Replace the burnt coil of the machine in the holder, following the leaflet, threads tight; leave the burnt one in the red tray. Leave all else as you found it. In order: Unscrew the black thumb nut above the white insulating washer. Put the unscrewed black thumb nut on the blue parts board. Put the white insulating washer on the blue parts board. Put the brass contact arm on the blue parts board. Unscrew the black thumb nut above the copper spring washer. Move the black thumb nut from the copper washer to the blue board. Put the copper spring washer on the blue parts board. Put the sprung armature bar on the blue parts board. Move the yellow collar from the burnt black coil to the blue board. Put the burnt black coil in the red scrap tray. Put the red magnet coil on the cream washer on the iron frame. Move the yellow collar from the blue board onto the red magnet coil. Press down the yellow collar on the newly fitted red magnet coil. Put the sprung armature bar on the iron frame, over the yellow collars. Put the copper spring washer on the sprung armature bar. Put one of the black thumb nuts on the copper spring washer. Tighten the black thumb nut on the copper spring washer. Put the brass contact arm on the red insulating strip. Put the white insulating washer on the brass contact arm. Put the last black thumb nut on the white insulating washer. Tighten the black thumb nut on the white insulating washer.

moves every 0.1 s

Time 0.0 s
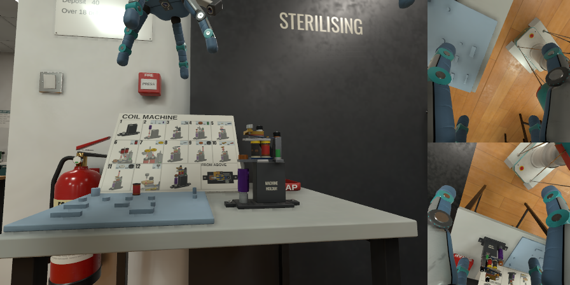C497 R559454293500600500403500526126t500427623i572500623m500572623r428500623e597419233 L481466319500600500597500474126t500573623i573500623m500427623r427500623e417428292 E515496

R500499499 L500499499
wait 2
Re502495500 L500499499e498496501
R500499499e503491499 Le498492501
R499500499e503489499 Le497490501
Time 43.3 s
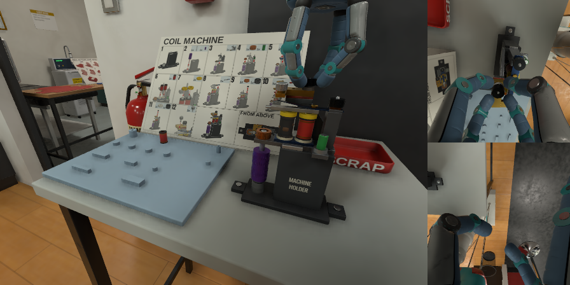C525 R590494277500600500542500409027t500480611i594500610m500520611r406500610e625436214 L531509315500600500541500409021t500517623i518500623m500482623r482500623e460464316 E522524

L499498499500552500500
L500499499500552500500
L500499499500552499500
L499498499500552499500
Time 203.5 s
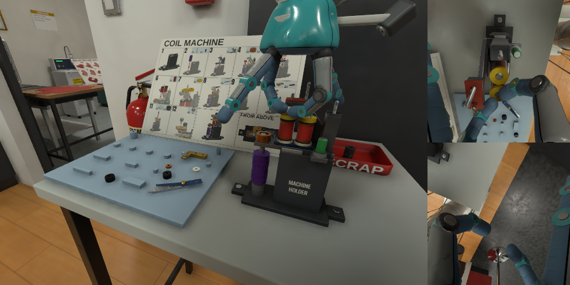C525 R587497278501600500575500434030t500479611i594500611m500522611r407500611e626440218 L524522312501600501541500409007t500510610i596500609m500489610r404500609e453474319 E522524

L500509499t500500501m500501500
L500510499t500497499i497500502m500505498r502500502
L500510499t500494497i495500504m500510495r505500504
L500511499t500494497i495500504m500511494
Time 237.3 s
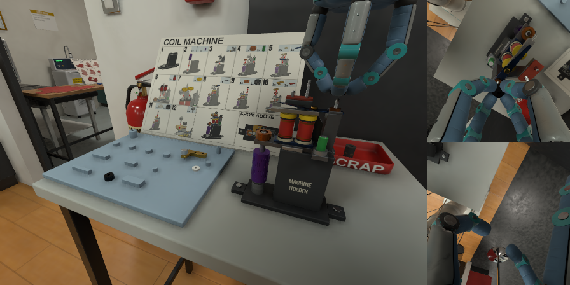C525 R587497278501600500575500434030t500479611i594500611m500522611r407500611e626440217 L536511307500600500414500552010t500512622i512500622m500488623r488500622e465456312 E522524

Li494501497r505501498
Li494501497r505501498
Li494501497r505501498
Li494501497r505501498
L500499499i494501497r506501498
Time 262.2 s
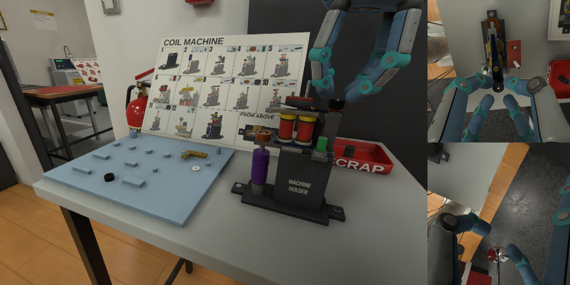C525 R587497278500600500575500434030t500479611i594500611m500522611r407500611e626440217 L537512307495600508461491592022t500518623i518500623m500482623r483500623e468454310 E522524

L499499499502447496500
L499500499502447497500
L500502499502451497500
L500505499502469498500
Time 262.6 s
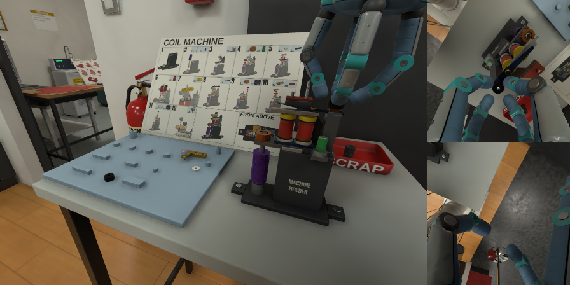C525 R587497278500600500575500434030t500479611i594500611m500522611r407500611e626440217 L537512307496600507412493546022t500518623i518500623m500482623r483500623e468451309 E522524

L499507499
L499504499500499500500
hold
L500499499
hold
Lt500495500i496500500m500505500r503500501
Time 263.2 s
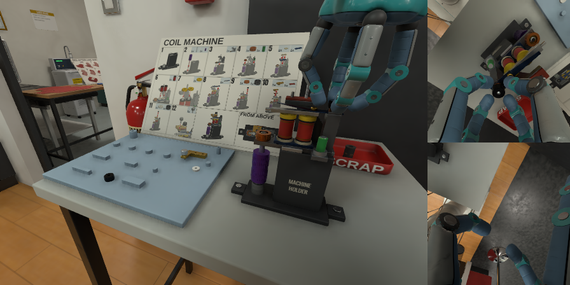C525 R587497278500600500575500434030t500479611i594500611m500522611r407500611e626440217 L537515307495600507408493538022t500518623i518500623m500482623r483500623e468452309 E522524

L500499499500501500500t500494500i495500500r504500501
L500498499500502500500t500494500i495500500m500506500r504500500
L499498499500504500500t500498499i499500499m500502499r502500499
L499498500500507500500t500495497i494500497m500507496r507500496
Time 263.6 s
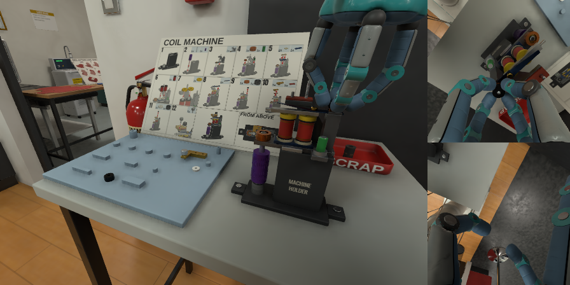C525 R587497278500600500575500434030t500479611i594500611m500522611r407500611e626440217 L537514307496600507409493541013t500513624i514500623m500486624r486500623e468452309 E522524

L500499499499515501500t500491495i489500494m500513493r512500494
L500498499499524502500t500489494i485500492m500517491r515500492
L500498499499536502500m500516491
L500498499498547503500
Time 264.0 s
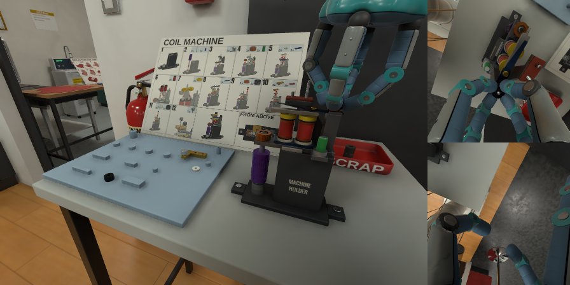C525 R587497278500600500575500434030t500479611i594500611m500522611r407500611e626440217 L537515307495600507424492565010t500511623i512500622m500488622r488500622e468454310 E522524

L499498499498551503500
L499498499498553503500
L499498499498553504500
L500498499498554504500
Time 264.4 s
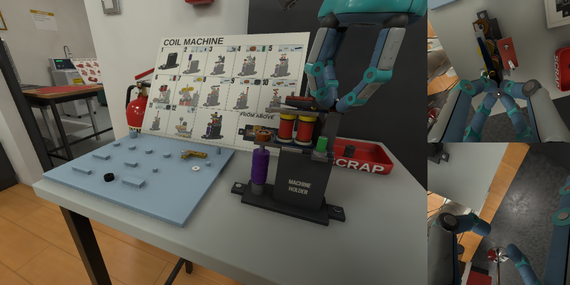C525 R587497278500600500575500434030t500479611i594500611m500522611r407500611e626440217 L537515307496600507491492599010t500511623i512500622m500488622r488500622e468456311 E522524

L500498499498553503500
L499498499498553503500
L499498499498553504500
L500498499498554504500
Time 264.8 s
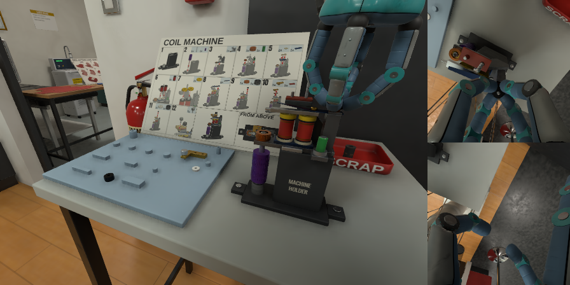C525 R587497278500600500575500434030t500479611i594500611m500522611r407500611e626440217 L537515307496600507566497575010t500511623i512500622m500488622r488500622e468459311 E522524

L499498499498553504500
L499498499498553503500
L499498499497553503500
L499498499498553504500
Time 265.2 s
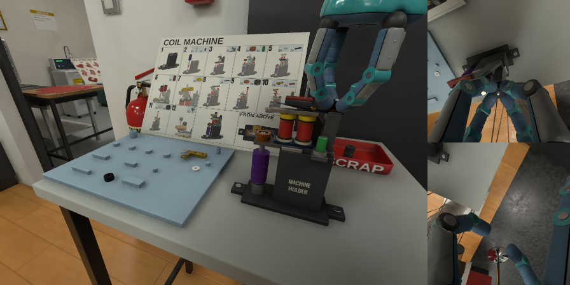C525 R587497278500600500575500434030t500479611i594500611m500522611r407500611e626440217 L537515307496600507600504495010t500511622i512500622m500488622r488500622e468461312 E522524

L500498499498553504500
L499498499498553504500
L499498499498553503500
L499498499498553503500
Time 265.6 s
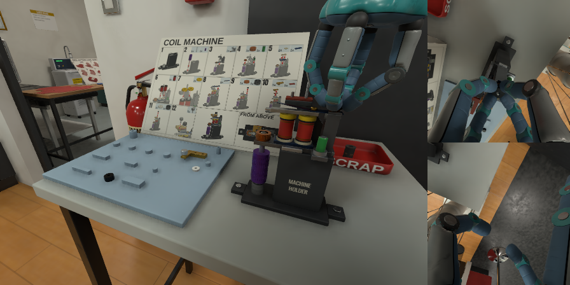C525 R587497278500600500575500434030t500479611i594500611m500522611r407500611e626440217 L537515307496600507566508425010t500511622i512500622m500488623r488500622e468462312 E522524

L499498499498553503500
L500498499498553504500i486500492r512500494
L500498499498554504500
L499498499498553504500
